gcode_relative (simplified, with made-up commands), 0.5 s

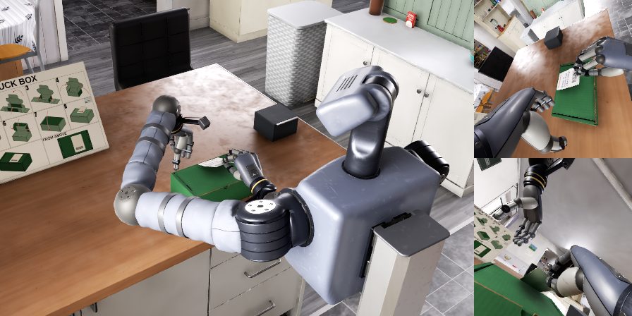R 587 -25 1074, 90 2 -43, 43 1 90, 0, tips 15 40 124, 21 51 125, 4 51 125, -12 47 120, -28 49 109. L 618 112 1112, -9 11 -99, -65 75 14, 66, tips 15 -6 124, 21 -87 126, 4 -87 125, -12 -87 121, -28 -90 109. Base. Camera -650 804 2129, 67 -47 -57, -54 -84 6

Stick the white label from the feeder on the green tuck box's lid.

T1 G91 G1 X-6.0 Y-0.3 Z-12.3 A0.2 B-1.2 C0.1 S0.1
T2 G91 G1 X0.1 Y-16.8 Z-11.7 A0.0 B0.0 C0.0 S66.5
